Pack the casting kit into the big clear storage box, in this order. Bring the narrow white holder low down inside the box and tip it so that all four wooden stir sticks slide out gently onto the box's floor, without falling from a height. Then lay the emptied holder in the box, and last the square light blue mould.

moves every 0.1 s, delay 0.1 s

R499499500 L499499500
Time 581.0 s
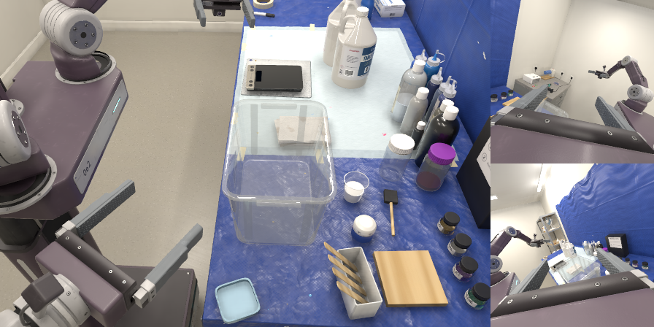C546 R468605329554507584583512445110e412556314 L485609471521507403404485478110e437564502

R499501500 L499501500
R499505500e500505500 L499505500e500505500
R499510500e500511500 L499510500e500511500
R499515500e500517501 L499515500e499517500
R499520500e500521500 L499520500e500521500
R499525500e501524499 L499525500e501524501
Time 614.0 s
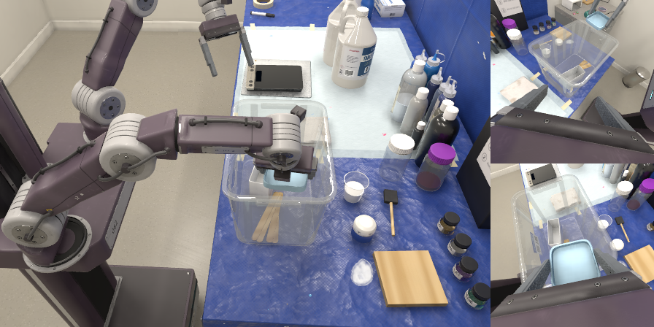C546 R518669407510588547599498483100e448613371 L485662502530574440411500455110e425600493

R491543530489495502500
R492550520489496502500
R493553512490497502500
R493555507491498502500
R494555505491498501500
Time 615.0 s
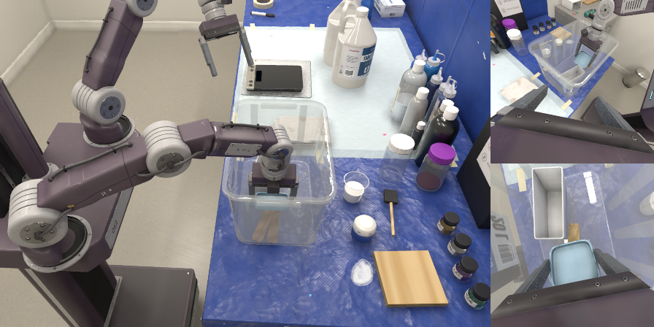C546 R513720422500598517600501494100e455635388 L485662502530574440411500455110e425600493

R499530497
R499522497
R498516498
R499509499
hold
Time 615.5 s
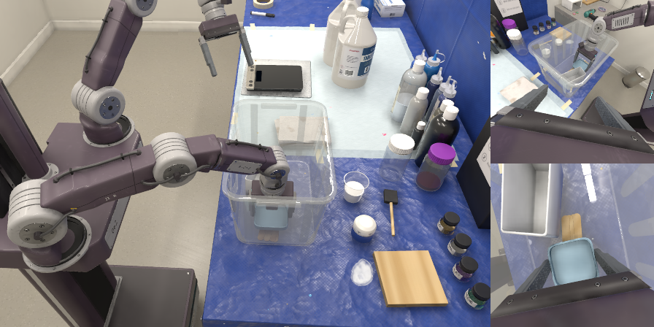C546 R513735421502598518600499494100e456643389 L485662501530574440411500455110e425600493

hold
hold
hold
R499502499501500501510
hold
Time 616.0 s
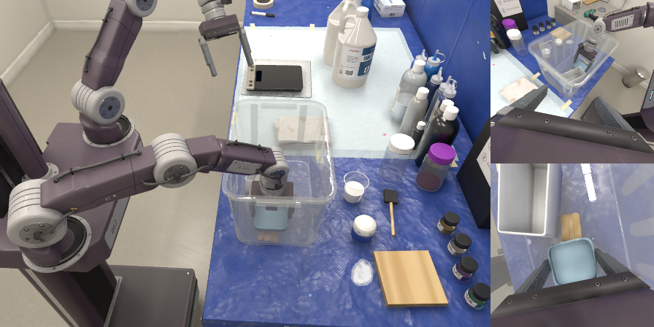C546 R513735421501599517600500494100e457644389 L485662501530574440411500455110e425600493

R499502499500500500500
hold
R498490499
R498477499
R499463500501500500500
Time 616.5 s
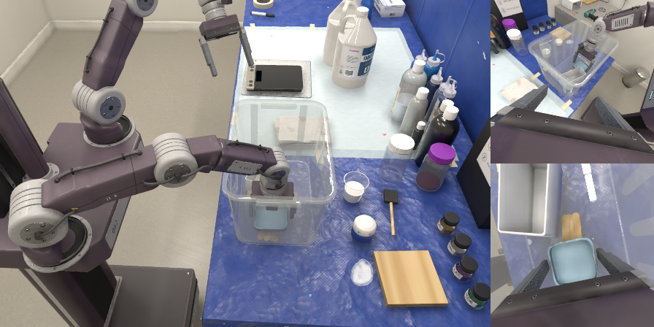C546 R512732421501599517600500494110e456641388 L485662501530574440411500455110e425600493

R499452501503500499500
R497445501504501499500
R496443501504501498500
R495443501505500497500
R495444502505500497500
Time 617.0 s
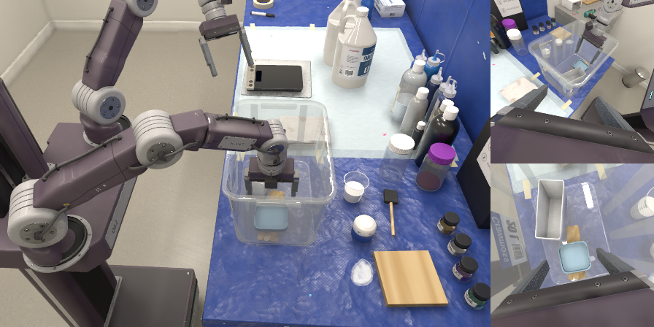C546 R512705422505597524600496493110e450622385 L485662501530574440411500455110e425600493

R495444502504500496500
R494444502504500494500
R491444503504500492500
R488445503504500491500
R487450503503500490500
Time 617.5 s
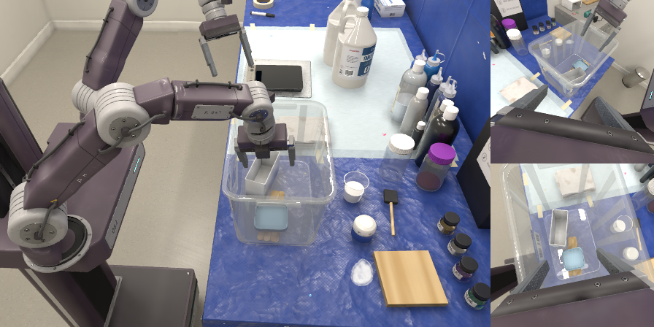C546 R509679424516594530599486492110e440607382 L485662501530574440411500455110e425600493

R487459503502500490500
R490473502501500493500
R495487501
hold
hold
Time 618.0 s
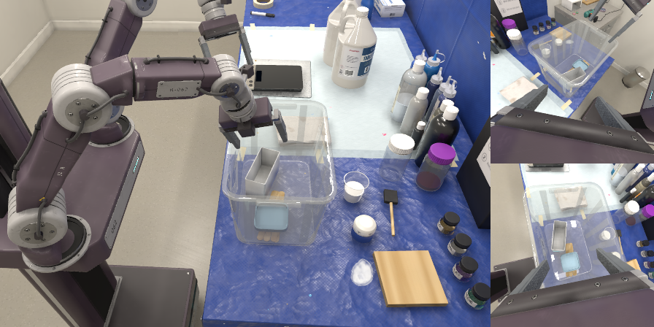C546 R505664425527591532596474491110e427596379 L485662501530574440411500455110e425600493

hold
hold
hold
R498499498
hold
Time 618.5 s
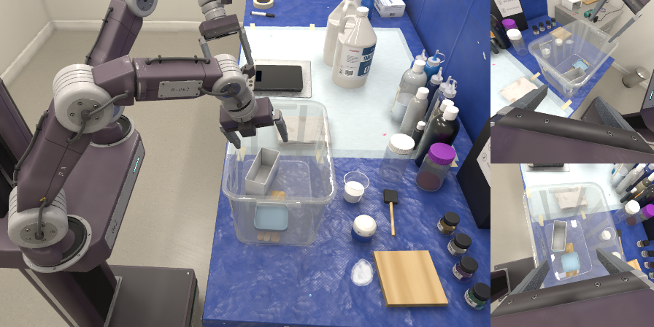C546 R505664425527591532596475491110e428596379 L485662501530574440411500455110e425600493

hold
hold
hold
hold
hold
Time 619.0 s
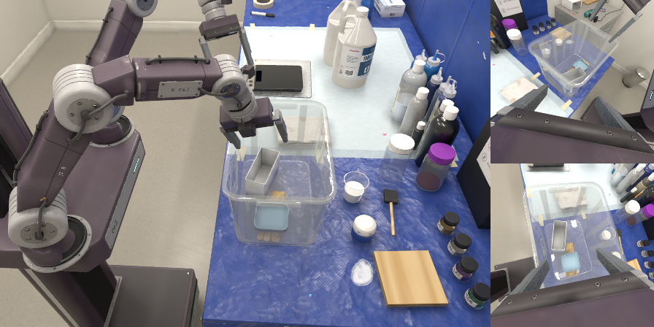C546 R505664425527591532596475491110e427596379 L485662501530574440411500455110e425600493

hold
hold
hold
hold
hold
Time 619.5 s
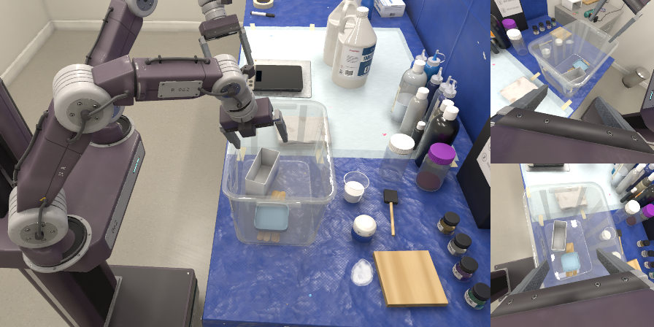C546 R505664425527591532596475491110e427596379 L485662501530574440411500455110e425600493

hold
hold
hold
hold
hold
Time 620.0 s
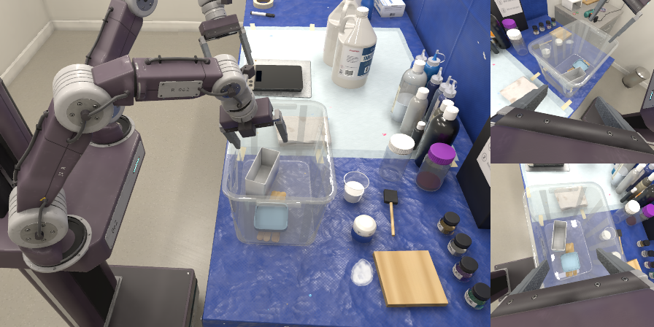C546 R505664425527591532596475491110e427596379 L485662501530574440411500455110e425600493

hold
hold
hold
hold
hold
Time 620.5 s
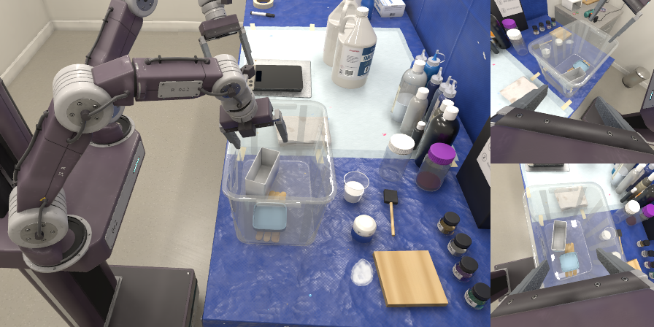C546 R505664425527591532596475491110e427596379 L485662501530574440411500455110e425600493

hold
hold
hold
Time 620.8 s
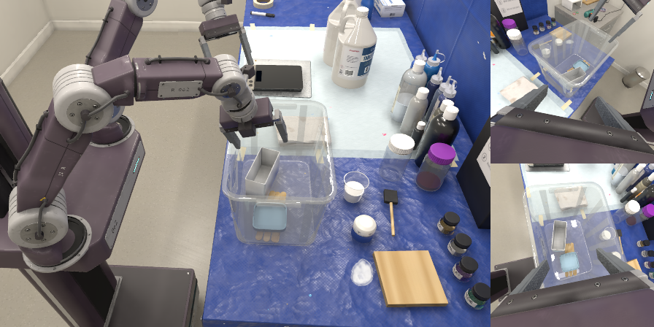C546 R505664425527591532596475491110e427596379 L485662501530574440411500455110e425600493

hold
hold
hold
hold
hold
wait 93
done
